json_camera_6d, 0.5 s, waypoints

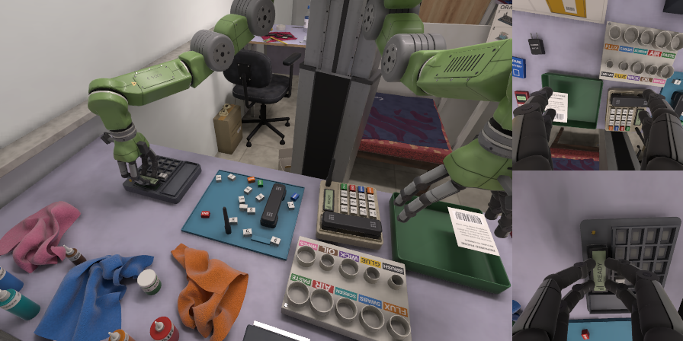R -335 19 757, 3 74 67, 33 -65 69, 12, tips 18 -10 147, 18 18 147, -18 18 147, -18 -12 147. L 333 77 438, 3 74 67, -97 -13 18, 126, tips 18 74 147, 18 -74 147, -18 -74 147, -18 74 147. Base. Camera 579, -3 -74 -68
{"right": {"position": [-0.335, 0.019, 0.757], "rotation": [-0.945, -0.197, 0.261, 0.326, -0.646, 0.690], "gripper": 0.012, "thumb": [0.018, -0.010, 0.147], "index": [0.018, 0.018, 0.147], "middle": [-0.018, 0.018, 0.147], "ring": [-0.018, -0.012, 0.147]}, "left": {"position": [0.333, 0.077, 0.438], "rotation": [-0.222, 0.661, -0.717, -0.975, -0.132, 0.181], "gripper": 0.126, "thumb": [0.018, 0.074, 0.147], "index": [0.018, -0.074, 0.147], "middle": [-0.018, -0.074, 0.147], "ring": [-0.018, 0.074, 0.147]}, "base": [0.000, 0.000, 0.000]}

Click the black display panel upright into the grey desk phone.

{"right": {"position": [-0.336, 0.033, 0.766], "rotation": [-0.945, -0.196, 0.261, 0.325, -0.647, 0.690], "gripper": 0.000, "thumb": [0.019, 0.000, 0.142], "index": [0.018, 0.003, 0.141], "middle": [-0.018, 0.003, 0.141], "ring": [-0.018, 0.003, 0.140]}, "left": {"position": [0.334, 0.077, 0.438], "rotation": [-0.234, 0.660, -0.714, -0.972, -0.139, 0.190], "gripper": 0.126, "thumb": [0.018, 0.074, 0.147], "index": [0.018, -0.074, 0.147], "middle": [-0.018, -0.074, 0.147], "ring": [-0.018, 0.074, 0.147]}, "base": [0.000, 0.000, 0.000]}
